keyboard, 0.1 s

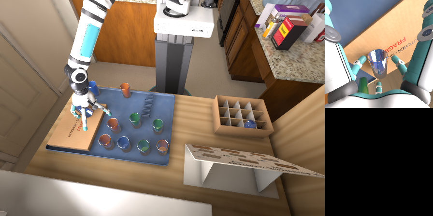R -389 679 424, -14 97 -17, -99 -13 9, 158, tips 0 -118 127, 111 -36 129, 27 36 151, -69 95 129, -43 -14 151. Base. Camera 1552, 1 83 56, 100 -2 0

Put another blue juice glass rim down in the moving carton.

> middle 0 1 -1 little 1 0 -1
